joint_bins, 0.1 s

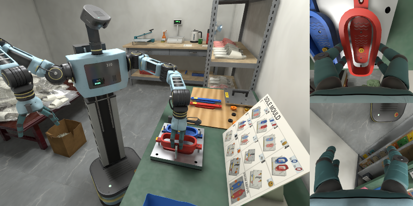R joints 25 132 -22 135 -56 71 112, 303 -361 197, 0 0 -100, 0 100 0, 112, tips 19 -66 131, 19 66 131, -19 66 131, -19 -66 131. L joints 83 18 -82 52 -98 91 -17, 608 148 81, -1 0 -100, 64 -77 0, 69, tips 18 41 131, 19 -44 131, -19 -41 131, -19 39 131. Torso joints 683. Base. Camera 1052 -256 603, -74 47 -48, 55 83 -3

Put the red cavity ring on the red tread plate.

128 128 128 128 128 128 128 255 128 128 128 128 128 128 128 128 128 128 128 128 127 128 128 129 128 127 129 125 128 128 128 128 128 128 128 128 128 128 128 128 128 128 128 128
